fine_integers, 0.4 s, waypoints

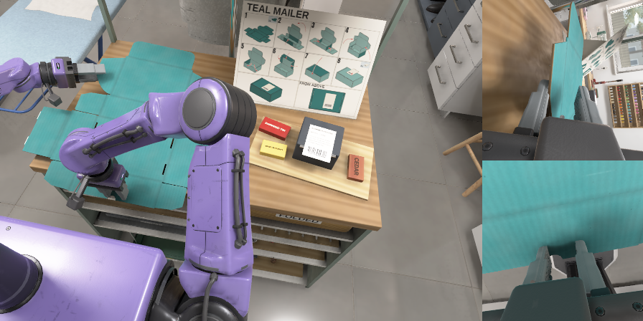R 335 80 20, 8 0 -100, 4 -100 0, 33. L 671 249 104, 53 -82 -21, -26 -40 88, 35. Camera 13 -270 749, 56 6 -83, 18 -98 6
33535,8046,2024,31374,647,1211,3300,67146,24860,10423,18434,1131,7310,3453

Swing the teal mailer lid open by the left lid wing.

38504,9972,5663,30607,632,7305,6220,67084,24960,11205,18443,1134,7313,1116
